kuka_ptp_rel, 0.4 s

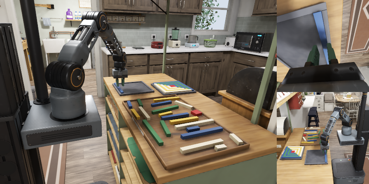R joints -50 41 92 -1 46 -36, 402 385 53, 0 0 -100, -100 5 0, 26. Torso joints 512. Base. Camera 103 -757 435, 33 88 -35, 94 -35 2

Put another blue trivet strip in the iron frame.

PTP_REL {A1 9.52, A2 -7.67, A3 10.80, A4 0.23, A5 -3.01, A6 1.70}
